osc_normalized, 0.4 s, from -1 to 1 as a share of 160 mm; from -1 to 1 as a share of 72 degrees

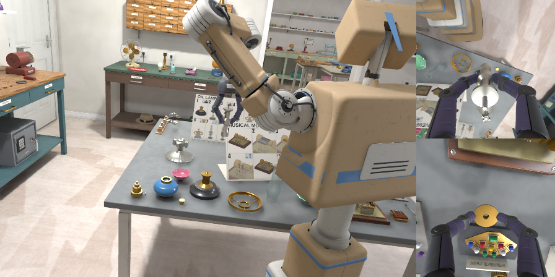R 370 -488 59, 1 0 -100, 31 95 0, 37, tips 0 -26 146, 0 27 146. L 304 283 433, -1 0 -100, 1 100 0, 21, tips 0 18 145, 0 -19 146. Base. Camera -654 736 766, 86 -35 -36, -34 -94 10

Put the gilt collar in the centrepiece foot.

[0.081, 0.158, 0.525, -0.002, 0.003, 0.079, 0.65, 0.000, 0.000, 0.000, 0.000, 0.000, 0.000, 0.000, 0.000, 0.000, 0.000, 0.000, 0.000, 0.90, 0.000, 0.000, 0.000, 0.000, 0.000, 0.000, 0.000, 0.000, 0.000]
